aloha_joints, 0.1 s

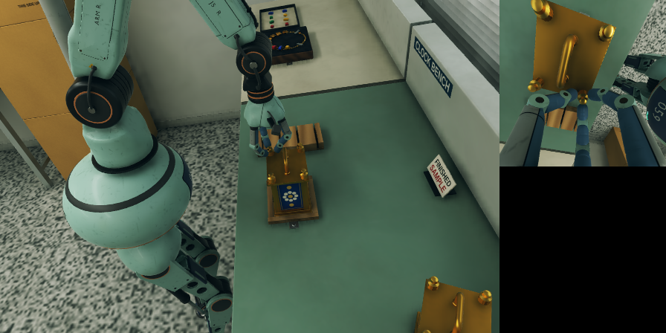R joints 20 18 134 3 25 -170, 323 -122 153, -1 0 -100, -84 55 1, 19, tips 0 -18 146, 15 9 146, -15 8 146. Torso joints 322. Base. Camera 121 -826 755, 15 73 -66, 93 -34 -17
[0.356, 0.318, 2.333, 0.048, 0.437, -2.958, 0.14, 0.000, -0.018, 0.146, 0.015, 0.009, 0.146, -0.015, 0.008, 0.146, 0.322, 0.000, 0.000, 0.000]

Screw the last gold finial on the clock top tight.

[0.358, 0.315, 2.335, 0.051, 0.436, -2.971, 0.14, 0.000, -0.017, 0.146, 0.015, 0.008, 0.146, -0.015, 0.008, 0.146, 0.322, 0.000, 0.000, 0.000]
